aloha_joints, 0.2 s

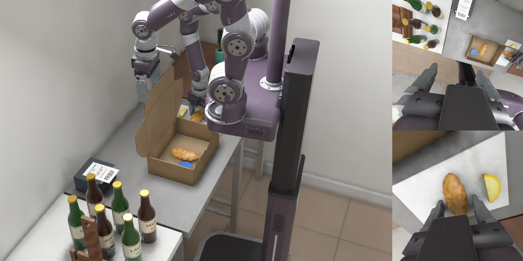R joints 23 67 43 87 0 -17 -94, 279 -280 24, 0 0 -100, 95 -32 0, 67. L joints 8 -11 11 126 1 53 -9, 301 222 498, 0 -1 -100, 0 -100 1, 94. Torso joints 978. Base. Camera -228 1487 1443, 22 -74 -63, -96 -28 0
[0.145, -0.193, 0.200, 2.208, 0.010, 0.927, -0.152, 1.00, 0.394, 1.169, 0.753, 1.515, 0.001, -0.294, -1.643, 0.71, 0.978, 0.000, 0.000, 0.000]

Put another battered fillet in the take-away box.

[0.144, -0.193, 0.199, 2.207, 0.009, 0.928, -0.151, 1.00, 0.397, 1.172, 0.753, 1.513, 0.001, -0.294, -1.637, 0.67, 0.978, 0.000, 0.000, 0.000]
